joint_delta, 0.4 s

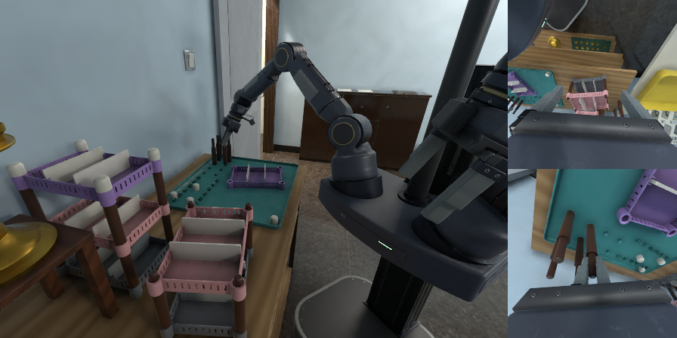R joints 68 32 -10 73 34 49 -87, 291 -723 889, 45 -7 -89, 17 99 0, 13. L joints -10 -14 6 118 -6 60 -29, 336 155 1104, 29 -29 -91, 71 70 0, 110. Torso joints 499. Base. Camera 683 299 1273, -43 -79 -43, -88 48 0

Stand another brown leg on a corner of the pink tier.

R420407487585451484574488 L500500500500500500499500 B500500500
